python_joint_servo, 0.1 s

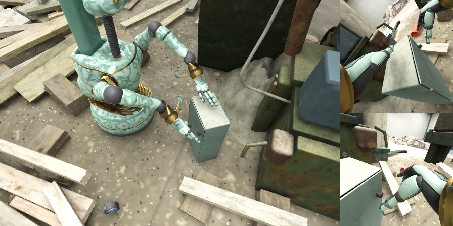R joints 137 28 27 110 44 47 -15, 528 -186 337, 55 33 -77, 64 -75 14, 60, tips 13 -11 103, 13 88 104, 5 37 62. L joints 146 -16 11 79 36 -22 -37, 505 -8 378, 12 -7 -99, -86 49 -14, 25, tips 46 -87 62, 22 -121 82, 4 -129 86. Torso joints 6. Camera 618 -674 1131, -24 56 -80, 93 38 -1
right.servo_j([2.383, 0.491, 0.477, 1.922, 0.776, 0.823, -0.265])
right.gripper.move(0.060)
right.move_thumb(0.013, -0.011, 0.103)
right.move_index(0.013, 0.088, 0.104)
right.move_middle(0.005, 0.037, 0.062)
left.servo_j([2.546, -0.278, 0.196, 1.382, 0.623, -0.387, -0.650])
left.gripper.move(0.025)
left.move_thumb(0.046, -0.087, 0.062)
left.move_index(0.022, -0.121, 0.082)
left.move_middle(0.004, -0.129, 0.086)
torso.move(0.006)

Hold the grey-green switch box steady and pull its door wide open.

right.servo_j([2.363, 0.521, 0.555, 1.894, 0.917, 0.836, -0.332])
right.move_thumb(0.013, -0.010, 0.103)
right.move_index(0.013, 0.089, 0.104)
right.move_middle(0.005, 0.036, 0.063)
left.servo_j([2.547, -0.279, 0.195, 1.381, 0.623, -0.391, -0.648])
left.move_thumb(0.047, -0.087, 0.063)
left.move_index(0.022, -0.121, 0.081)
torso.move(0.005)
